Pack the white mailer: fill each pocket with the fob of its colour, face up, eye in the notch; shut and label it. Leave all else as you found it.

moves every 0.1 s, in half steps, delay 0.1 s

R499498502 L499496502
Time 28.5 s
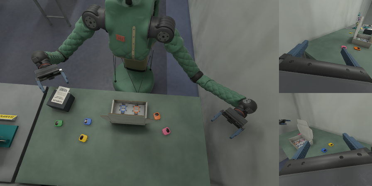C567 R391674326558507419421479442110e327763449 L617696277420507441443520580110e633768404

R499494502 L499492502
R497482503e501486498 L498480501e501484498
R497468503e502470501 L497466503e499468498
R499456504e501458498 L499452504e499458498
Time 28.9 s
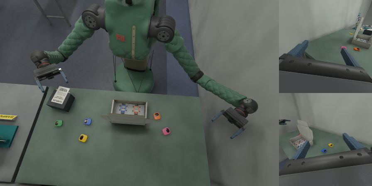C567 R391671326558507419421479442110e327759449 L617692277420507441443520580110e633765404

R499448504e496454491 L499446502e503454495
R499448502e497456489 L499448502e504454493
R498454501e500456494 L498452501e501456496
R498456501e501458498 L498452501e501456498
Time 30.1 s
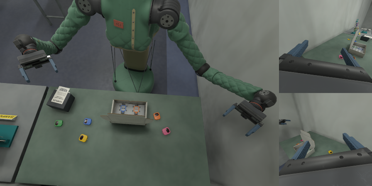C567 R391644326558507419421479442110e327734448 L617666277420507441443520580110e633739404

L498498501
hold
R499496504
hold
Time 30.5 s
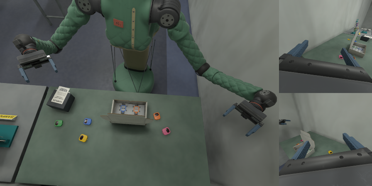C567 R391644325558507419421479442110e327733449 L617666277420507441443520580110e632739404

B497500500
B487498500
B473496500
B460494500
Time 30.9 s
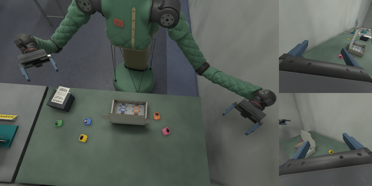C567 R392645328558507419421480442110e327733451 L617667279420507441443520580110e633738407

B450493500
B443492500
B440491500
B441491500
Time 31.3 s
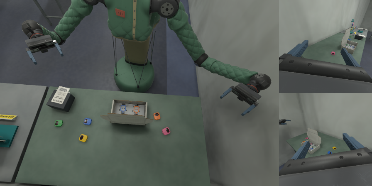C567 R393644353558507419421479442110e328733472 L619665304420507441443520580110e634739428

B446492500
B456494500
B466495500
B480497500
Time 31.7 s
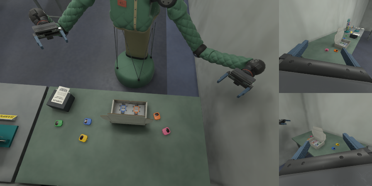C567 R394644376558507419421479442110e330733498 L620666327420507441443520580110e635738454

hold
R499500498
hold
hold
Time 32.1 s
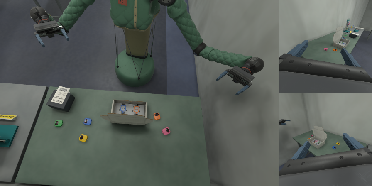C567 R394645376558507419421480442110e330733500 L620666327420507441443520580110e635738455

hold
hold
hold
hold
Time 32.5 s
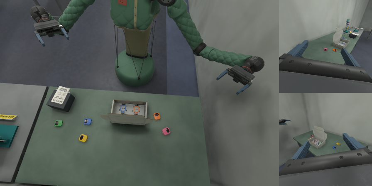C567 R394644377558507419421479442110e330733500 L620666328420507441443520580110e635738456

hold
L494496500
L485496494499502498500
L473498485498504493500
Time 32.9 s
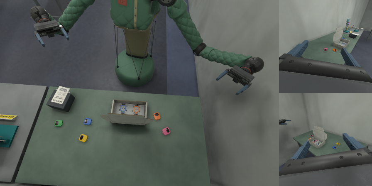C567 R394644377558507419421479442110e330733500 L619666328419507441443520580110e635738456

L463498476496506491500
L452502469497508489500
L443504464496510484500
L434504460494512482500
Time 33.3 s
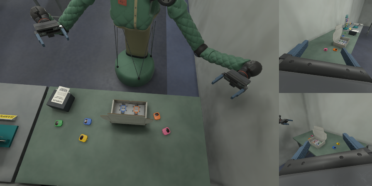C567 R394644377558507419421479442110e330733500 L610667321417512445449526582110e636736451

L424506457495514480500
L419508456493514478500
L415512455492514475500
L413516454493516473500
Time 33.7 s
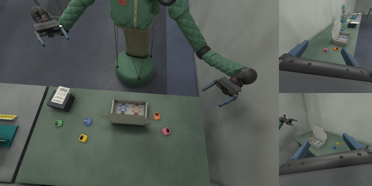C567 R394644377558507419421479442110e330733500 L594669311414523454463537585110e638730441

L414520459491516473500e503460441
L413522461489518470500e507454442
L420526467490518468500e509450442
L426532468490518466500e507448444
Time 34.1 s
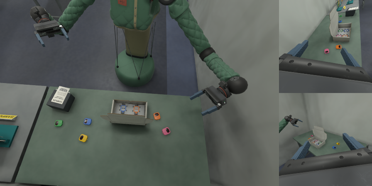C567 R394644377558507419421479442110e330733500 L575675301415538463484549586110e639722428

L431536472491518464500e506446446
L441540474491518464500e507446450
L452542477490516466500e508448454
L464544480490516466500e509446459
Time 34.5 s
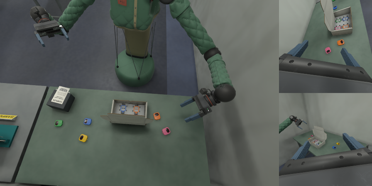C567 R394644377558507419421479442110e330733500 L561684294423557471509555583110e641710418

L473546485490518466500e508448463
L485546486492516467500e505450466
R499498504 L495542488494514469500e504454470
L503538490493514471500e505456474
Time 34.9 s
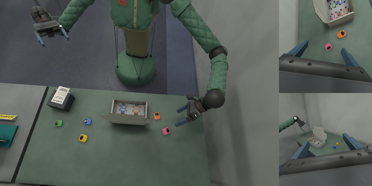C567 R394644377558507419421479442110e330733500 L556695290436573475533555577110e644698411

L508538494494512474500e504462478
L514534495496510476500e503466482
L516530496495510478500e500472484
L516526496497508481500e500476485
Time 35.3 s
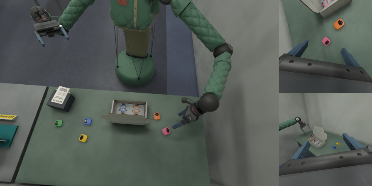C567 R394644377558507419421479442110e330733500 L558704288449583478551550571110e647689408

L515520498498506485500e499482487
L513514499499506489500e499486489
L510508501500504492500e496492491
L506504502e494498492
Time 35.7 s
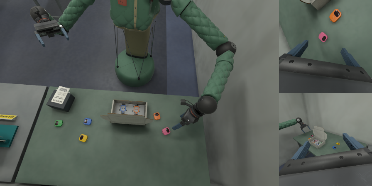C567 R394644377558507419421479442110e330733500 L561709287457588479559545567110e648683406

L501500502499500498500
hold
hold
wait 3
L497492503
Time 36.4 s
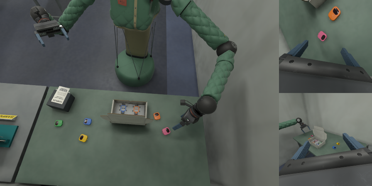C567 R394644377558507419421479442110e330733500 L562709287459588479560544567110e649682406

hold
L499494504
hold
hold
hold
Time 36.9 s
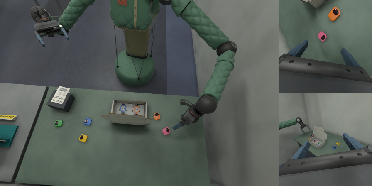C567 R394644377558507419421479442110e330733500 L562709288459588479560544567110e649682406

R501496502
R506492502499496496500e499498489
R513488499500494492500e495494486
R521484497501492490500e492492481
R530478497500488485500e492488477
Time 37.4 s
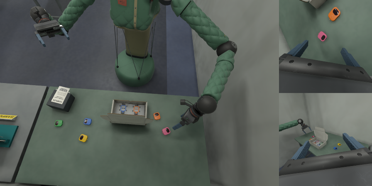C567 R397643376561505421422482440110e329731498 L562709288459588479560544567110e649682406

R534476497501484482500e490486475
R538470496502482478500e489484470
R543466493505480474500e487480463
R543464493506480470500e487476463
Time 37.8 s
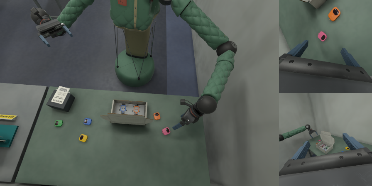C567 R404638375569498427427492432110e327729495 L562709288459588479560544567110e649682406

R543462493509478467500e485474463
R542460490511478466500e484472461
R537456487512478462500e484468459
R533456484517478459500e484466459
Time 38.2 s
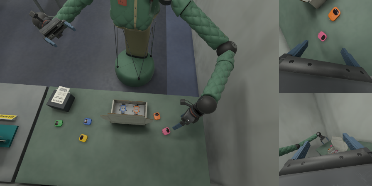C567 R413630372577485438440514421110e323722487 L562709288459589479560544567110e649682406

R529458477522480456500e485462457
R522464471524482457500e484462459
R515468465528484458500e484460461
R507472456532486457500e484458461
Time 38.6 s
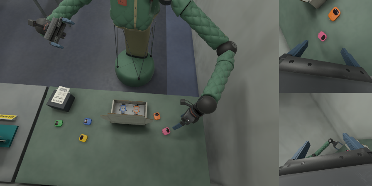C567 R420622367579468447462542418110e318713479 L562709288459589479560544567110e649682406

R499478448535490455500e485456463
R492488438539494454500e484452467
R485500432541498455500e483450469
R476512427542502457500
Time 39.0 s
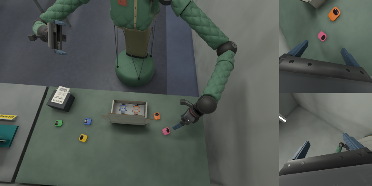C567 R421618354570457443488572431110e313701472 L562709288459588479560544567110e649682406

R466522423544506460500
R459532421546510460500
R452544423547512463500e484446483
R445554428546516467500e487452486
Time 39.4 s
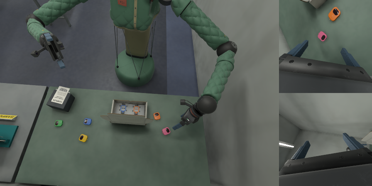C567 R415623337554459427512590459110e309689468 L562709288459588479560544567110e649682406

R439562434544520468500e486452490
R431570439544522468500e486450492
R429574446543524472500e487454493
R427576456542526476500e489456493
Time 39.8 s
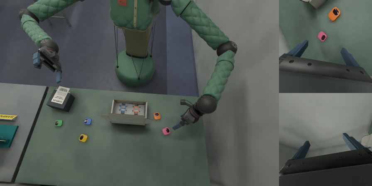C567 R402637321535475410533594487110e305679467 L562709288459588479560544567110e649682407

R430576469539526477500e488458497
R426576476537526479500e490460497
R430570484532524481500e492468498
R434564491529524485500e495470495
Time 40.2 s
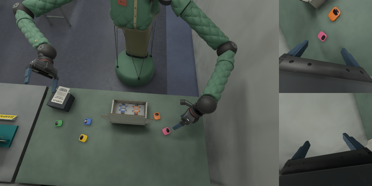C567 R386654313514498401548587506110e303669468 L562709288459588479560544567110e649682407

R439558496526522486500e497476495
R448550501521520489500e497482497
R455542505519518491500e500488494
R461534506516514494500e500488494
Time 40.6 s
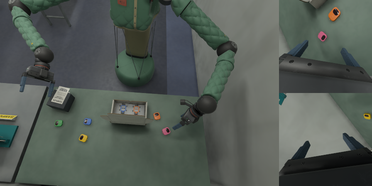C567 R373667311499517401559580513110e301663469 L562709288459588479560544567110e649682407

R472524505512510495500e500490494
R480516505507508496500e502498492
R488506505e502498492
Re502500492
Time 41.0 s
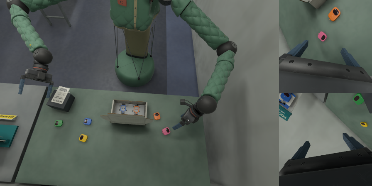C567 R366674312491526404564576515110e300661470 L562709288459588479560544567110e649682407

hold
hold
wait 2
R499496502
R499494504
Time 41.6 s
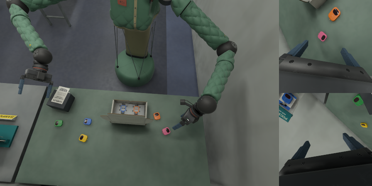C567 R366674312491526404564576515110e300660470 L562709288459588479560544567110e649682407

hold
hold
hold
R514508495510496501460 L492502498507486506460
R530522489519490499460 L485506494515468512460
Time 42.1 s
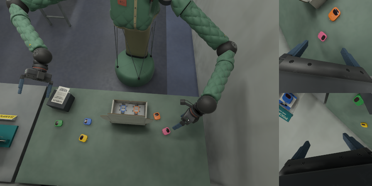C567 R366674312491526404564576515110e300660470 L562709288459588479560544567110e649682407

R546534481527486499460 L478512488522452518460
R558544476535482499474 L473514485529440524469
R565546474539478500500 L472516482535434526500
R562548475537478499500 L474514483535434524500
